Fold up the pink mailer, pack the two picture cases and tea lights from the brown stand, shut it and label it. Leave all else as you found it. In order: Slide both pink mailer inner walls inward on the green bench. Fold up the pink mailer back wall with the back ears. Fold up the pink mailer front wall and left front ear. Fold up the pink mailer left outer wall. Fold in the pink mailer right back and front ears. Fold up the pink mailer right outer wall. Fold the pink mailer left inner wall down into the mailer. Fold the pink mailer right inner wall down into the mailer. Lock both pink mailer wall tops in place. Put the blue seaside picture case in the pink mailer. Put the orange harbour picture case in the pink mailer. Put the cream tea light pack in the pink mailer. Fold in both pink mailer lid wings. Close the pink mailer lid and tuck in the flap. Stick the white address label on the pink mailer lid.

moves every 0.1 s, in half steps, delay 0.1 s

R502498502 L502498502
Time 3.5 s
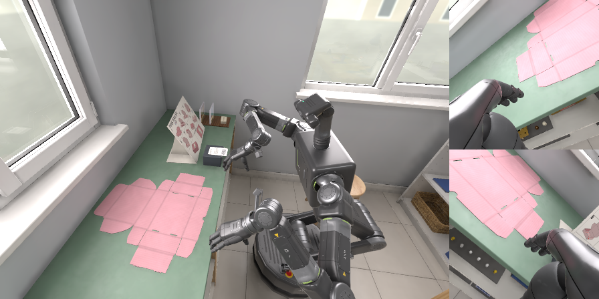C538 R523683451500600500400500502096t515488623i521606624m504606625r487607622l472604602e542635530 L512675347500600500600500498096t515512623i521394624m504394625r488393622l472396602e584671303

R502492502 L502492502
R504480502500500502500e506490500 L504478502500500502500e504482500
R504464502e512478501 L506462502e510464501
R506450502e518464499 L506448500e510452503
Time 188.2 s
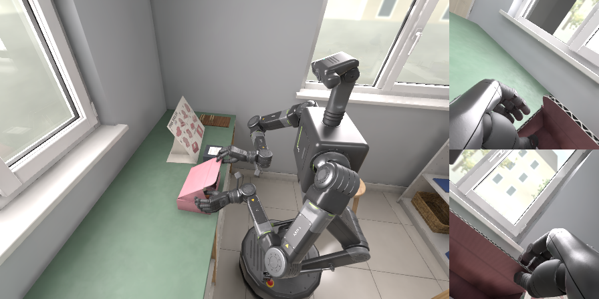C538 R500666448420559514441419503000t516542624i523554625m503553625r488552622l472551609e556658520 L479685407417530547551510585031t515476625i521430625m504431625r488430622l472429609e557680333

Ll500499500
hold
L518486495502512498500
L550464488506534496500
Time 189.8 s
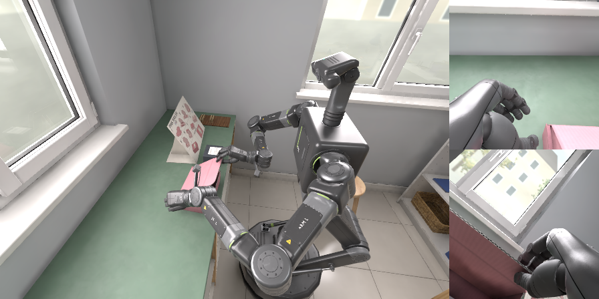C538 R500667448420559514441419503000t516542624i523554625m504553625r488552622l472551609e556658520 L456674397496581558599498510031t515476625i521430625m504430625r487429622l472428609e535633308

L445528586475526487500e422486611
Ri496483492m501490495 L466530595480520491500
L478532599484514495500
L484534603486512495500
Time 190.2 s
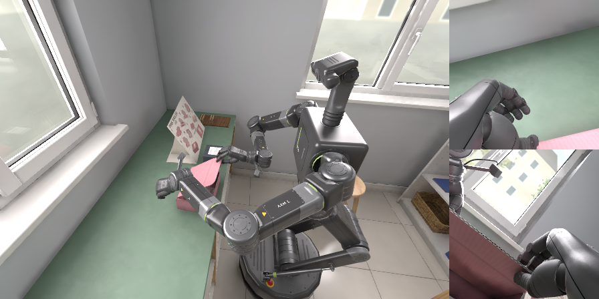C538 R500667448420559514441419503000t516542624i524554625m504553625r488552622l472551609e555658520 L446681414513589543599489493031t515476625i521430625m504430625r487429622l472428609e518630330

L484534603488512494500
L484534601488512494500
L492540594490510496500
L503550582494506498500
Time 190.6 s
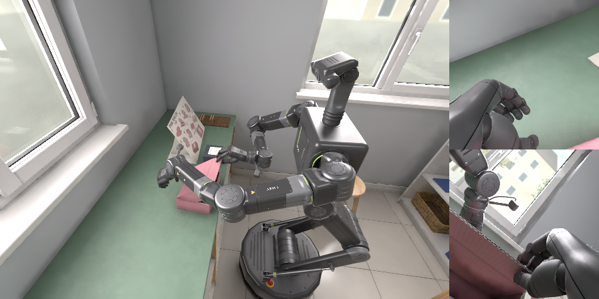C538 R500667448420559514441419503000t517542624i524554625m504553625r488552622l472551609e555658520 L442688436521592534597483485031t515476625i521430625m504430625r487429622l472428609e512632356

L515560567496502500500
L520566557e515524567
L518552539e514518547
L511526518
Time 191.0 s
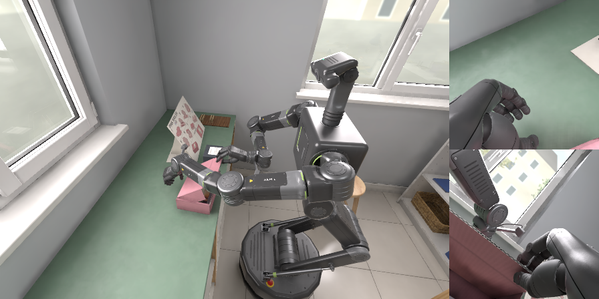C538 R500667448420559514441419503000t517542624i524554625m504553625r488552622l472551609e555658520 L445701449522593531597482483031t515476625i521430625m504430625r487429622l472428609e514636375

Ri495482491
hold
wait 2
Ri494481490
L502496498
